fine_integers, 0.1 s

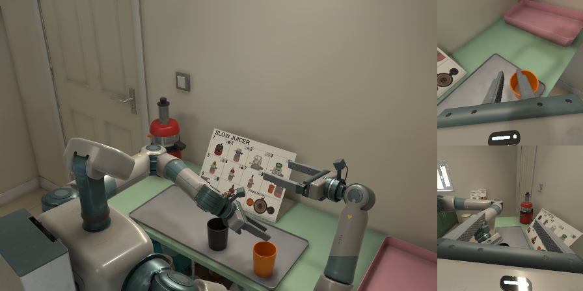R 616 -135 406, -3 100 -7, 99 2 -14, 128. L 604 -101 144, 61 -44 -66, -58 -81 0, 33. Camera -309 -742 1057, 65 61 -46, 69 -73 1
61617,-13532,40559,-13044,-11695,-10509,12800,60404,-10108,14429,25219,-8145,11474,3286

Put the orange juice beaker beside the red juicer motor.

61628,-13555,40550,-13046,-11708,-10513,12800,60351,-10027,13623,25227,-8143,11474,3286
